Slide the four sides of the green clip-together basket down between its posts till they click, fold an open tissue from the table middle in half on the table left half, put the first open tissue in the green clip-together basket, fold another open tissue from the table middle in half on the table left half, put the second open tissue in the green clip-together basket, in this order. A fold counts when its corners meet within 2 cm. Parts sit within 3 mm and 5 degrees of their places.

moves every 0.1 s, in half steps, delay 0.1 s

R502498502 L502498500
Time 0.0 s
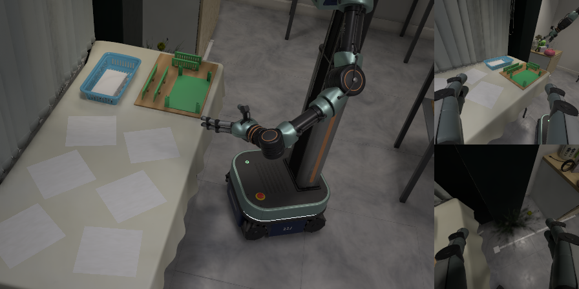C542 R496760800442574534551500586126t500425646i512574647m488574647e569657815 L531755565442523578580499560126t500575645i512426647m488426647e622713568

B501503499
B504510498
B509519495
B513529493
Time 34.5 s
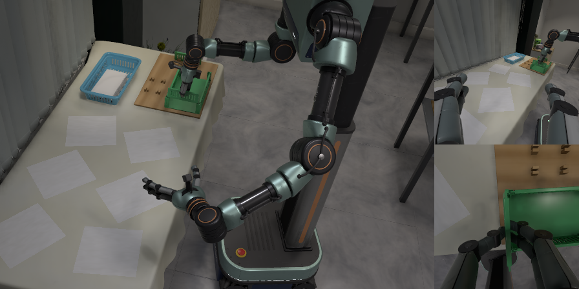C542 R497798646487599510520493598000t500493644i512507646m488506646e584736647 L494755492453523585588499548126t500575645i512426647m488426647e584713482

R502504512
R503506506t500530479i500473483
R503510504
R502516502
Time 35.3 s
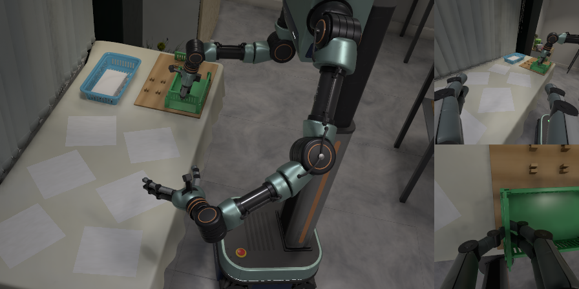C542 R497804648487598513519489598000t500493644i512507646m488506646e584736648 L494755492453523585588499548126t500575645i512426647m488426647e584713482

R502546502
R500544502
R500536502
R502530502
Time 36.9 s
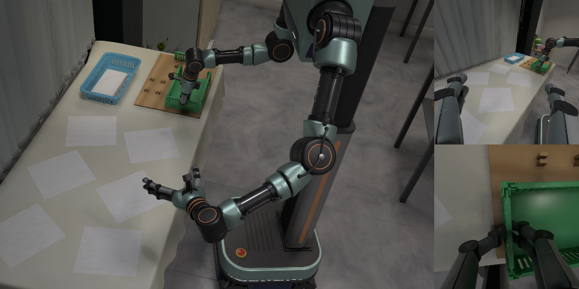C542 R498812648487598513519489598000t500495643i512508646m488508647e582736649 L494755492453523585588499548126t500575645i512426647m488426647e584713482

hold
R500498502
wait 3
R500500502
R502504502t500529480i500473485
R502506502
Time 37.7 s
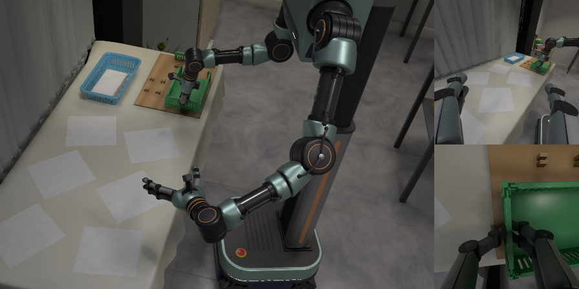C542 R497812648487598513519489598000t500495643i512508646m488508647e582736649 L494755492453523585588499548126t500575645i512426647m488426647e584713482

R502506502t500523486i500479489m500477488
Rt500508496i500492497m500492497
Rt500499500i500501500m500501500
Rt500498500i500502500m500502500
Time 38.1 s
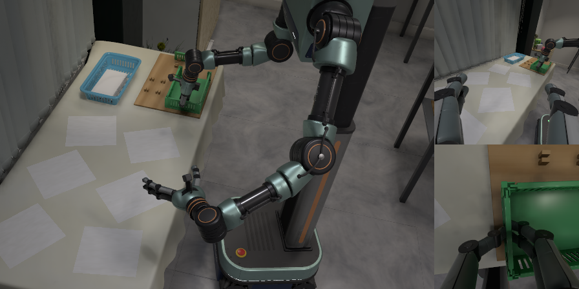C542 R497813648487598513519489598000t500494643i512508646m488508647e582736649 L494755492453523585588499548126t500575645i512426647m488426647e584713482

Rt500497500i500503500m500503500
Rt500497500i500504500m500504500
Rt500490501i500507500m500508499
hold
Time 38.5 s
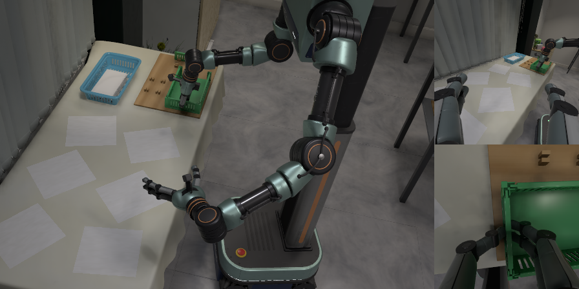C542 R497813648487598513519489598003t500491643i512511647m488511647e582736649 L494755492453523585588499548126t500575645i512426647m488426647e584713482

Rt500493501
Rt500497501m500502500
hold
R500492502
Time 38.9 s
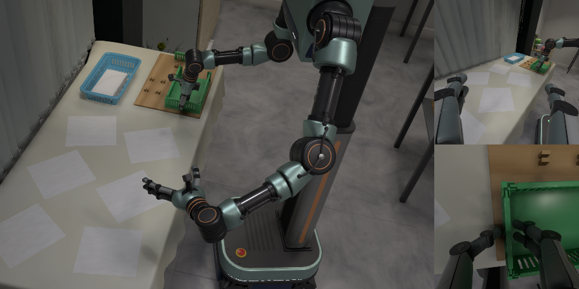C542 R497813648487598513519489598019t500482645i512517647m488518646e582736649 L494755492453523585588499548126t500575645i512426647m488426647e584713482

R500482502
R501466508
R503456518
R503458538
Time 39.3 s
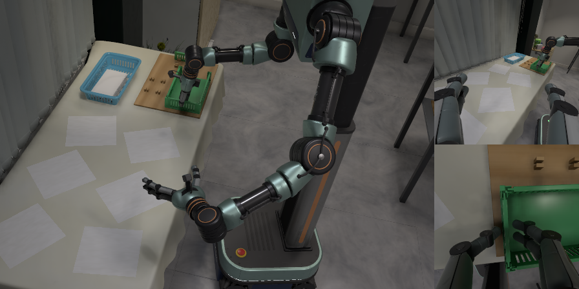C542 R497810648487598513519489598020t500481645i512518647m488518646e582736649 L494755492453523585588499548126t500575645i512426647m488426647e584713482

R503468560
R502480585502500500500
R503492603
R503500611
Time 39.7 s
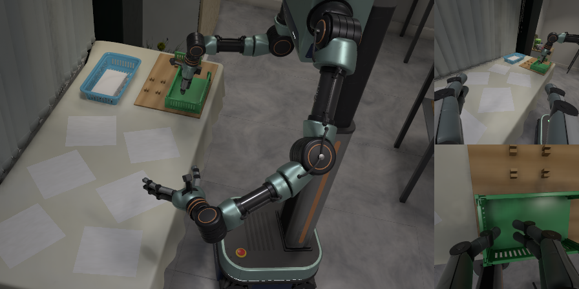C542 R498803660487598514519489598020t500481645i512518647m488518646e584736659 L494755492453523585588499548126t500575645i512426647m488426647e584713482

R503500609
R503500609500502500500
R505500609
R505500613
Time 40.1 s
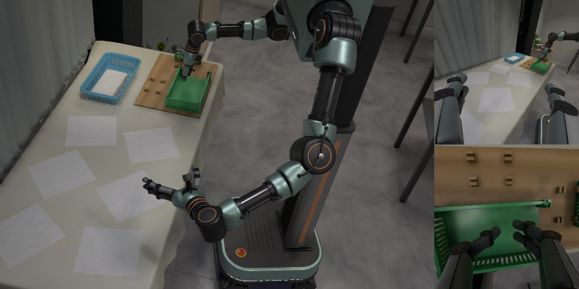C542 R498803686487598514520488597020t500481645i512518647m488518647e584732681 L494755492453523585588499548126t500575645i512426647m488426647e584713482

R505500611
R503500611500502498500
R503500609
R503500609
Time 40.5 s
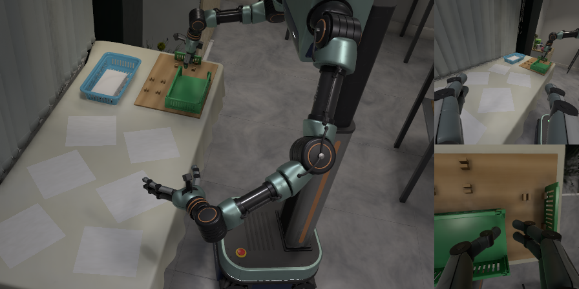C542 R499803707488598514520489597020t500481645i512518647m488518647e582724699 L494755492453523585588499548126t500575645i512426647m488426647e584713482

R503500603
R505502589502500502500
R503504571
R502506544
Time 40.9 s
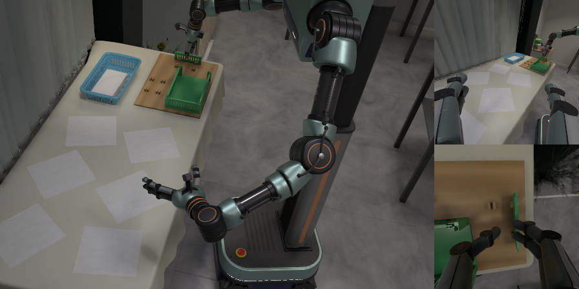C542 R499804730488598514520488597020t500481645i512518647m488518647e579717709 L494755492453523585588499548126t500575645i512426647m488426647e584713482

R502504522
hold
hold
hold
hold
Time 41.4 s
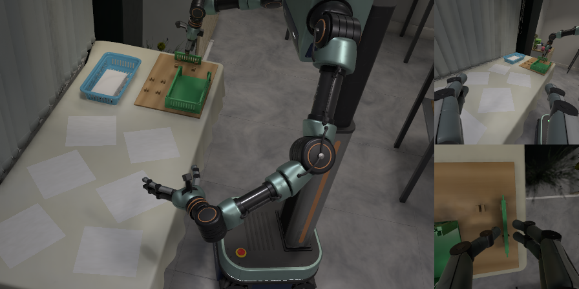C542 R499805735488598515520488597020t500481645i512518647m488518647e577716710 L494755492453523585588499548126t500575645i512426647m488426647e584713482

hold
R504500497
hold
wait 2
R500506502
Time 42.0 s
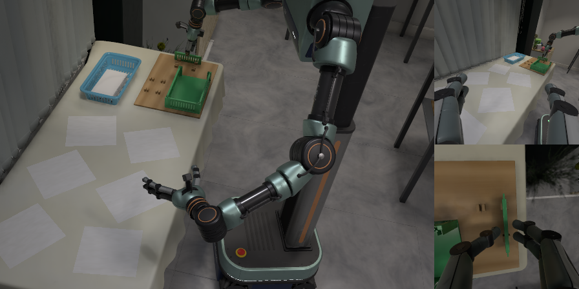C542 R499805734488598515520488597020t500481645i512518647m488518647e578716710 L494755492453523585588499548126t500575645i512426647m488426647e584713482

R500514500
R500526500
R500534500t500504500i500496500m500496500
R500528500i500495500m500495500
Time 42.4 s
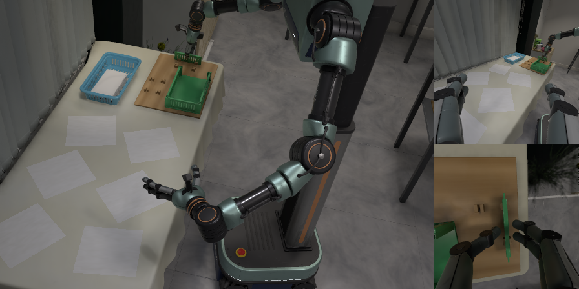C542 R499810734488598515520488597019t500481645i512518647m488518647e576717708 L494755492453523585588499548126t500575645i512426647m488426647e584713482

R502518500t500504500i500495500m500495500
Rt500504500i500495500m500495500
Rt500504500i500495500m500495500
Rt500504500i500495500m500495500
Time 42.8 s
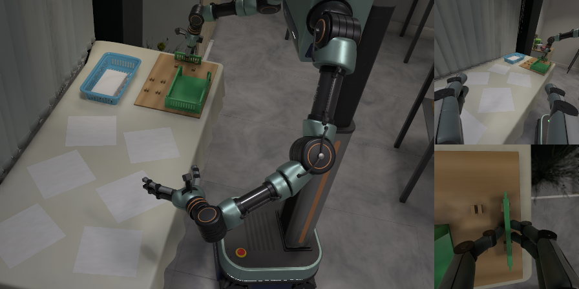C542 R499813734488598515520488597008t500487645i512512647m488512647e574719705 L494755492453523585588499548126t500575645i512426647m488426647e584713482

Rt500504500i500495500m500495500
Rt500504500i500495500m500495500
Rt500501500i500498500m500498500
R502496500t500513494i500490495m500490495
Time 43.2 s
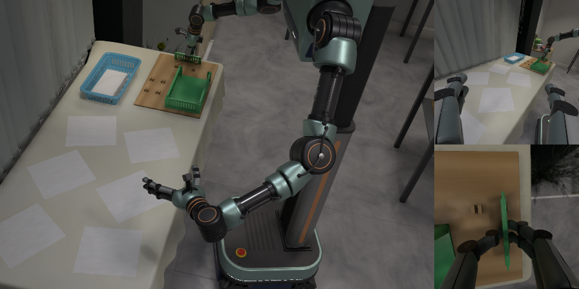C542 R499813734488598515520488597001t500490646i512507647m488508647e574719705 L494755492453523585588499548126t500575645i512426647m488426647e584713482

R502490500t500525485i500480489m500480489
R502474500t500533476i500473483m500473483
R502458500m500474484
R502442500i500473484m500473484
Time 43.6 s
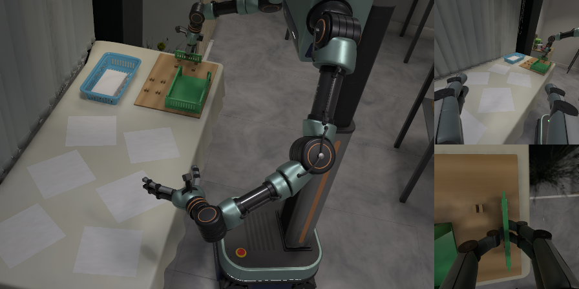C542 R499809734488598515520488597000t500493644i512506646m488506646e575718706 L494755492453523585588499548126t500575645i512426647m488426647e584713482

R505434495t500530479
R510438480
R515448462
R522466443500500498500
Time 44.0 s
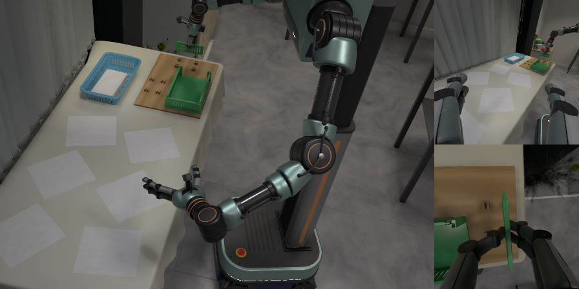C542 R500797731488598515520488597000t500493644i512506646m488506646e581712714 L494755492453523585588499548126t500575645i512426647m488426647e584713482

R529484427
R530500421
R529508427
R524514443
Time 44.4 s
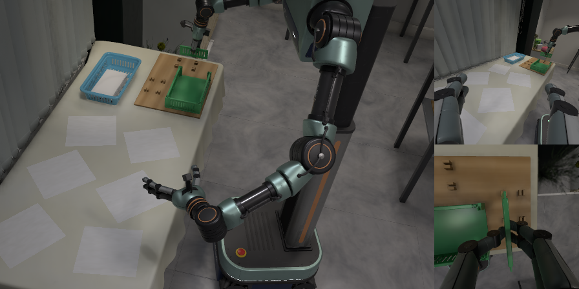C542 R505794718489598515520487597000t500493644i512506646m488506646e587712714 L494755492453523585588499548126t500575645i512426647m488426647e584713482

R517518460
R510516476
R506510489
R504504497500498500500
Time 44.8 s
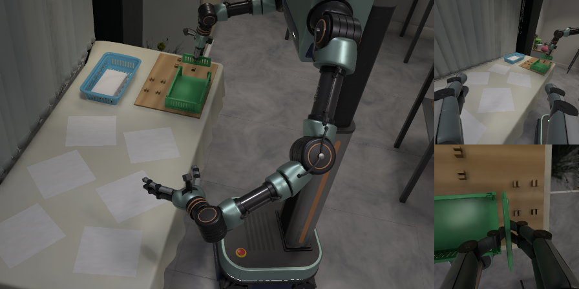C542 R508797709489598515520487597000t500493644i512506646m488506646e591717708 L494755492453523585588499548126t500575645i512426647m488426647e584713482

Rt500530480i500472483
hold
hold
R501500494
R499502486502502502500
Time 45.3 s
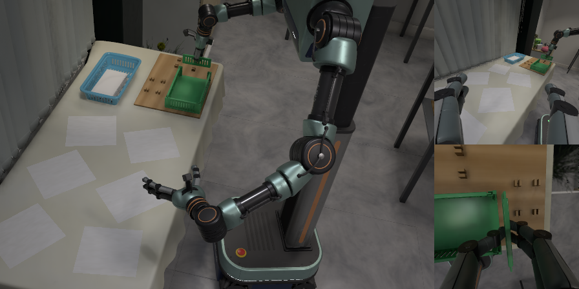C542 R509798708489598515519487597000t500493644i512506646m488506646e591717708 L494755492453523585588499548126t500575645i512426647m488426647e584713482

R497502482
R499502482502500502500
R499502486502500502500
R500504492
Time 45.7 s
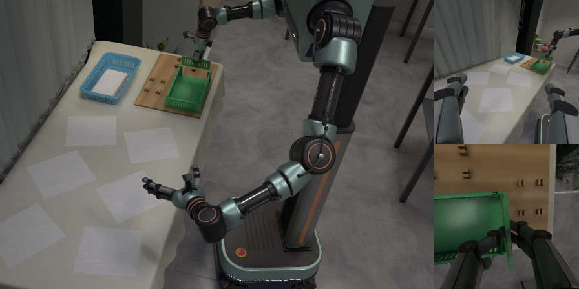C542 R508799705488598517520486597000t500493644i512506646m488506646e591720704 L494755492453523585588499548126t500575645i512426647m488426647e584713482

R500508498
R500514500
R502516500
R502518500
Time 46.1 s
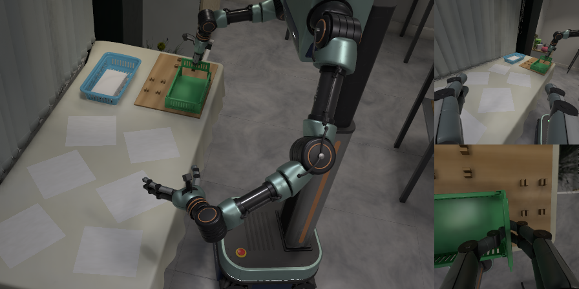C542 R508801704488598517521486597000t500493644i512506646m488506646e591722701 L494755492453523585588499548126t500575645i512426647m488426647e584713482

R502528502
R502540500
R502544500
R502544500
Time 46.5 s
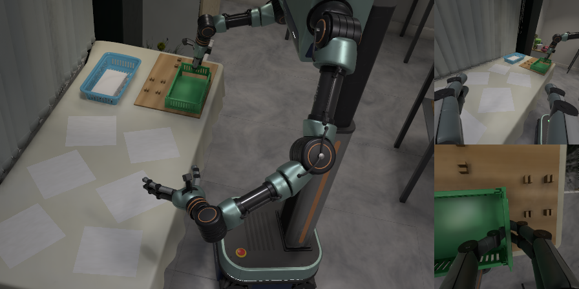C542 R508807704488598517521486597000t500493644i512506646m488506646e590725698 L494755492453523585588499548126t500575645i512426647m488426647e584713482

R502538502
R502530502
R504530501500500500500t500530479i500473484
hold
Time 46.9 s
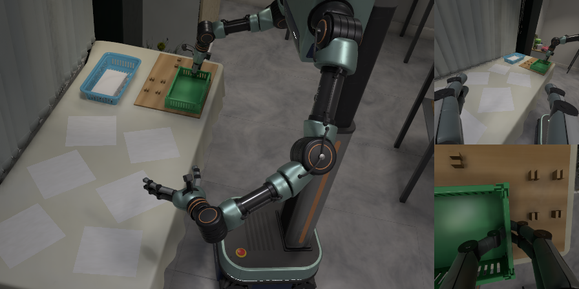C542 R507813704487598518521485597000t500494643i512507646m488507646e588727694 L494755492453523585588499548126t500575645i512426647m488426647e584713483

R505512503
R505500503
R505492503
R505486503
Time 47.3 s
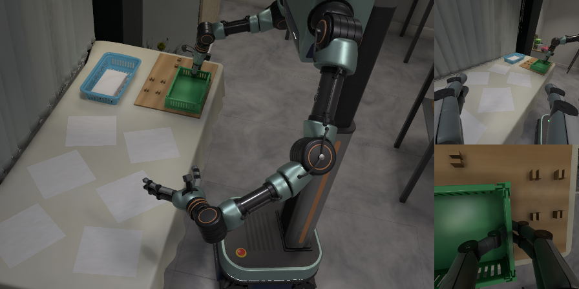C542 R507814703487598518520485597000t500495642i512508647m488508647e589727694 L494755492453523585588499548126t500575645i512426647m488426647e584713483

hold
R504490501
R502494500
hold
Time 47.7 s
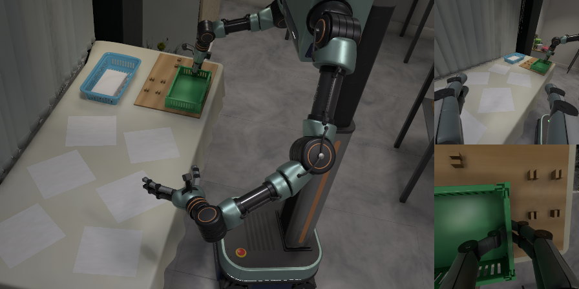C542 R508812704487598518521485597000t500495642i512508647m488508647e590726695 L494755492453523585588499548126t500575645i512426647m488426647e584713482

hold
hold
R502500502
R502504502
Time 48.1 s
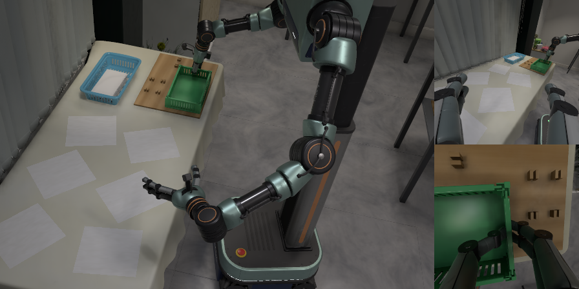C542 R508812704488598518521485597000t500495642i512508647m488508647e590726695 L494755492453523585588499548126t500575645i512426647m488426647e584713482

R502506500
R500504500t500522486i500478488m500478488
R500502500t500508496i500492497m500492497
Rt500499500i500501500m500501500
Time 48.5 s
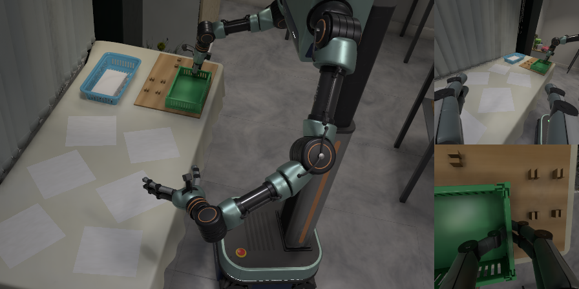C542 R508813704487598518521485597000t500495642i512508647m488508647e589727694 L494755492453523585588499548126t500575645i512426647m488426647e584713482

Rt500498500i500502500m500502500
Rt500497500i500503500m500503500
Rt500496500i500503499m500503499
Rt500489501i500508499m500508499
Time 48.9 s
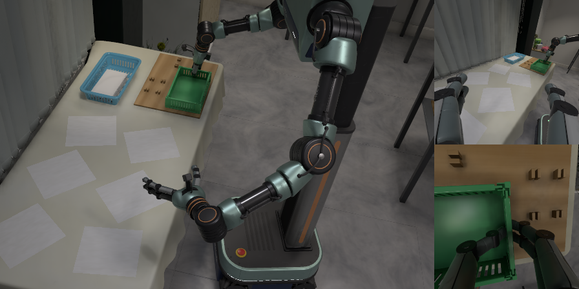C542 R508813704487598518521485597001t500493643i512511647m488511647e589727694 L494755492453523585588499548126t500575645i512426647m488426647e584713482

Rt500491502m500506499
Ri500505500m500505500
Rt500497501
R502498502t500498501
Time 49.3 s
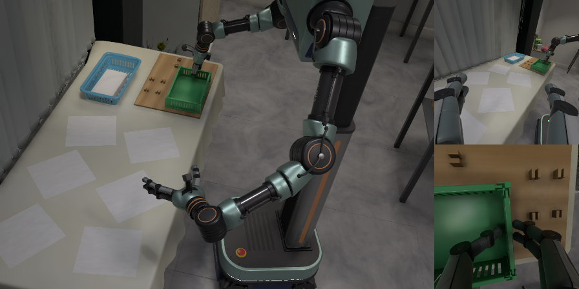C542 R508813704487598517521485597017t500483644i512517646m488517646e589727694 L494755492453523585588499548126t500575645i512426647m488426647e584713482

R502492502
R502482500
R502468498500498502500
R499456494500496502500
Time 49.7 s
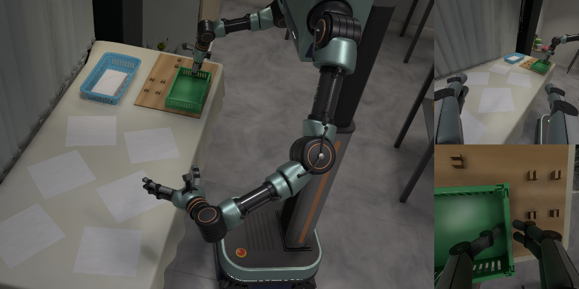C542 R508811704487598518520485597020t500481645i512518646m488518646e590726695 L494755492453523585588499548126t500575645i512426647m488426647e584713482

R497454484501492506500t500499500
R491458473504486509500
R488470458507480513500
R484480448507474517500
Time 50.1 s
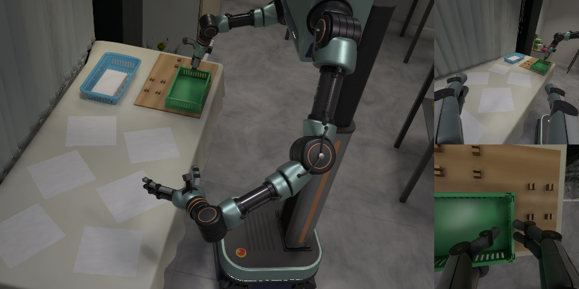C542 R506803700482597518515484598021t500480645i512518646m488518646e593724698 L494755492453523585588499548126t500575645i512426647m488426647e584713482

R481484445508472519500
R481486445508472519500
R481488445508470519500
R483488444508470519500
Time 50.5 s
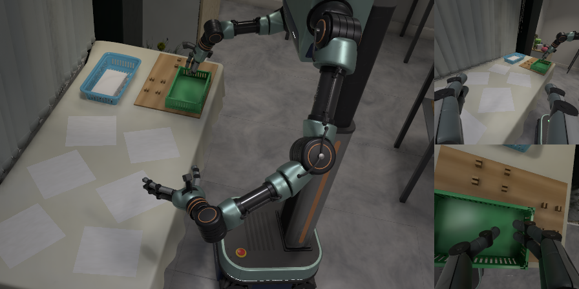C542 R502799689466592519498480598021t500480645i512518646m488518646e598728690 L494755492453523585588499548126t500575645i512426647m488426647e584713482

R481488445508472521500
R481486443508470521500
R481488445508470519500
R481488443508470521500
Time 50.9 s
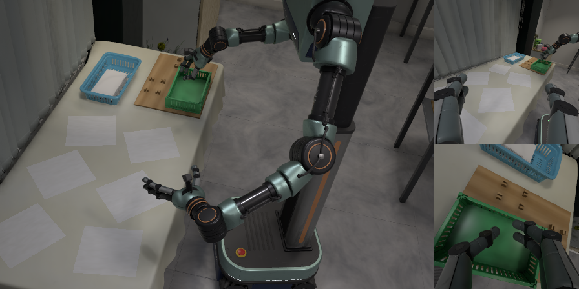C542 R497796677450585515480472594021t500480645i512518646m488518646e604731679 L494755492453523585588499548126t500575645i512426647m488426647e584713482

R481488445508472521500
R481488445508472519500
R481488445508470519500
R480488447508470519500
